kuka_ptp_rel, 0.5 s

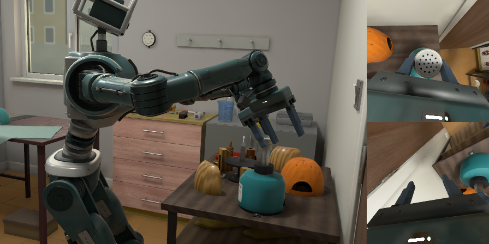R joints 91 59 -76 89 -111 85 -16, 582 -387 1086, 47 -15 -87, -59 68 -44, 70. L joints 80 -15 -67 51 -128 71 24, 588 -193 1022, 45 -35 -82, -62 -78 -1, 59. Torso joints 405. Base. Camera 256 -1330 1284, 5 98 -18, 100 -4 5

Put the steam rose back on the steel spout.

R: PTP_REL {A1 0.05, A2 0.20, A3 0.04, A4 0.49, A5 -0.03, A6 0.12, A7 0.25}
L: PTP_REL {A1 1.44, A2 0.02, A3 0.64, A4 0.47, A5 0.62, A6 1.50, A7 0.37}
L: GRIP(49.4)
